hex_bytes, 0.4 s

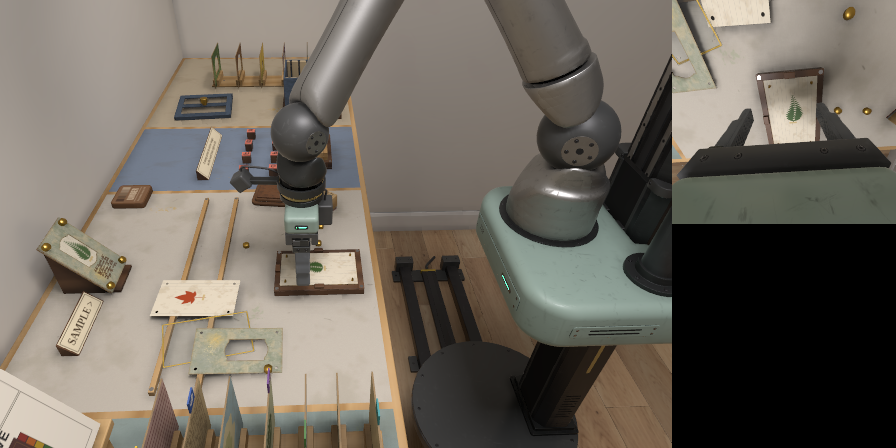R -48 522 563, -1 100 -1, -4 1 100, 86. Base. Camera 574, 1 63 78, 100 -1 0

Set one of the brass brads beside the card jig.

9313A87E67C0862804386800800800
